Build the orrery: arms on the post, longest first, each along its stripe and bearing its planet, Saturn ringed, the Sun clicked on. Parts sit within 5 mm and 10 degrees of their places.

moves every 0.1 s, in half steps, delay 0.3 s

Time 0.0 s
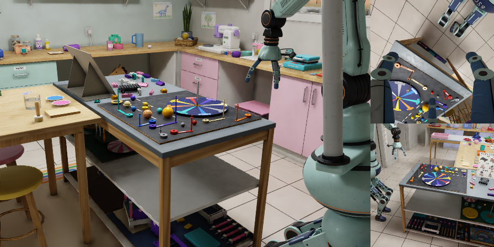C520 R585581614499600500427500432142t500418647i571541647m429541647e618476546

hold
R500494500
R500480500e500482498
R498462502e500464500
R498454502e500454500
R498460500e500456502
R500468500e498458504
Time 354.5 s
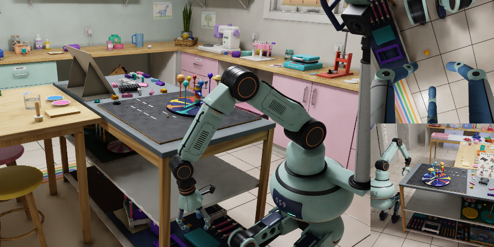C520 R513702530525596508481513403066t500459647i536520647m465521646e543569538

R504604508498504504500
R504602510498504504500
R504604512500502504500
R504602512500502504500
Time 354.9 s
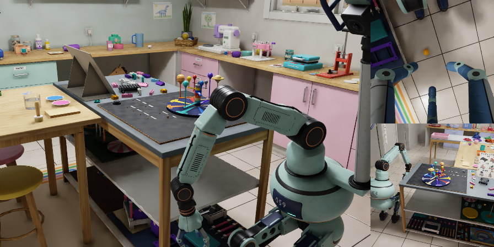C520 R513724532524597507479513403066t500459647i536520647m465521646e535586536

R504604514498502504500
R504604516498504504500
R504602518
R506604520500502504500
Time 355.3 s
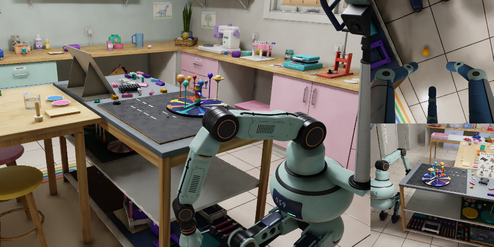C520 R514747534522597507476512404066t500459647i536520647m465521646e530604536

R506606520500502504500
R505604522498504504500
R505600524498504504500
R505596526
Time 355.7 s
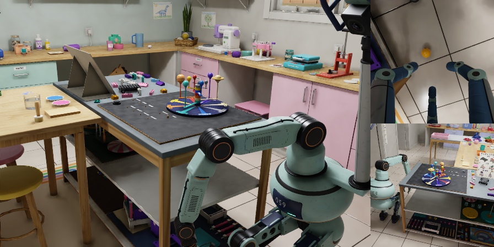C520 R515770538521598506474511404066t500459647i536520647m465521646e528626538

R505584522500502504500
R504566518
R502548514498502504500
R502530510
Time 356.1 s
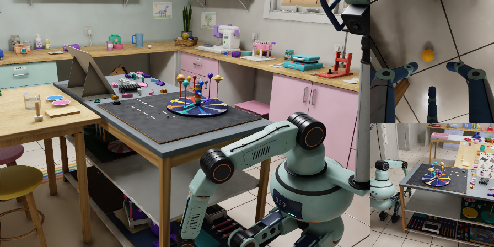C520 R516792543519598504472510404066t500459647i536520647m465521646e531648543

R502516506
hold
hold
hold
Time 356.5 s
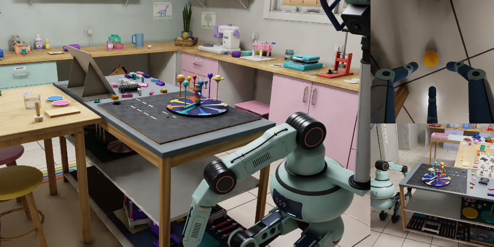C520 R516803546517598503471508405066t500459647i536520647m465521646e535660547

hold
hold
R506520502500502506500
R514538506500504510500
R516546506500504508500
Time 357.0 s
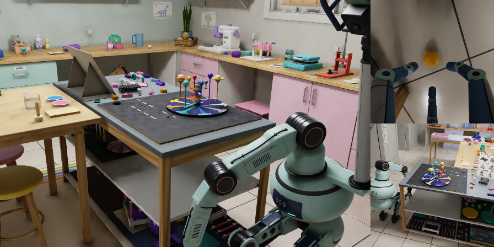C520 R517804546517598503471508405066t500459647i536520647m465521646e535660547

R512544506
R510532504
R506520504
R502508502
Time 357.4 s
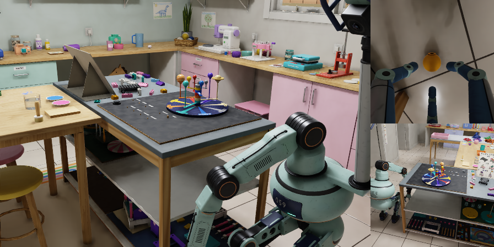C520 R519813548512599503468507405066t500459647i536520647m465521646e539668548

hold
R500500500
hold
hold
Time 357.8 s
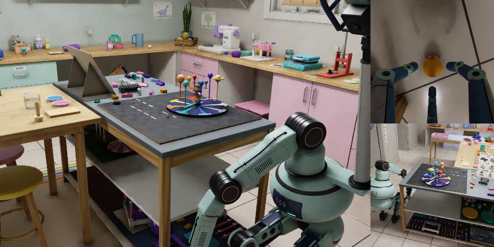C520 R520815548512599503468507405066t500459647i536520647m465521646e540671549

R502510500
R502520500
R502528500498500502500
R504530500
R504528502
R502522500
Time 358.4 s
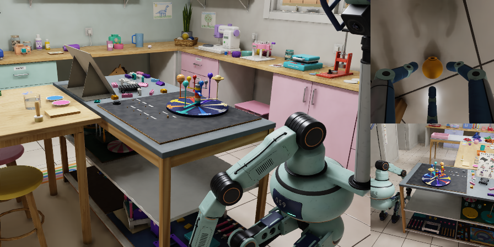C520 R520818548512599503468507405066t500459647i536520647m465521646e543675550

R502516500500502500500
R500510500
hold
hold
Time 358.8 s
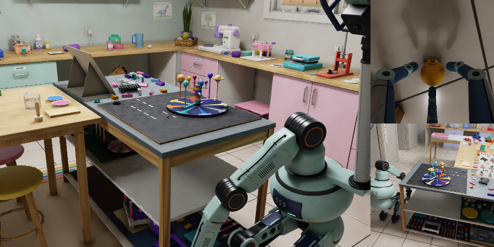C520 R521823548512599502468506406066t500459647i536520647m465521646e548682552

R500500500
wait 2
Rt500505500i495497500m504497500
hold
Rt500505500i495497500
Rt500505500i495497500m504498500
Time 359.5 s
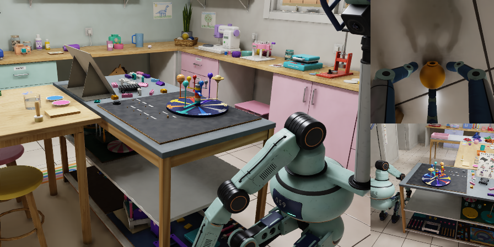C520 R521824548512599502467506406066t500459647i536520647m465521646e549683553

Rt500505500i495497500m504498500
Rt500505500i495497500m504498500
Rt500501500i499500500m504498500
Rt500504499i495497498m504498499
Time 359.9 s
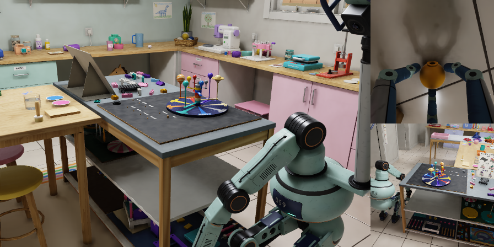C520 R521824548512599502467506406053t500466647i530517647m469518646e549683553

Rt500508497i490494496m508495497
Rt500511496i485492494m512493495
Ri486492495m512493496
Rt500510497
hold
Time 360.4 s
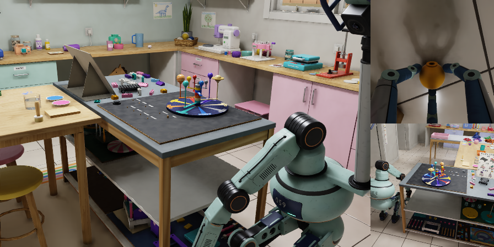C520 R521824548512599502467506406050t500467647i528516647m471517646e549683553

hold
R500492500
R500482498500504500500
R498468496502506500500
R496456490502508500500
R494440480502512498500
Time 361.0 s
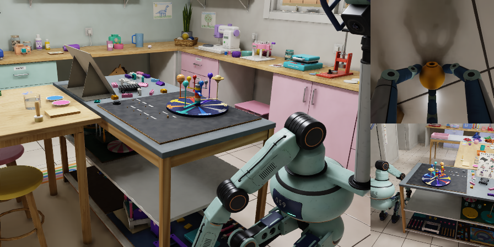C520 R521823548512599502466506406048t500468646i527516646m472516646e547680552

R493426470502514498500
R491414464504516498500
R489402460504520498500
R489400466504520498500
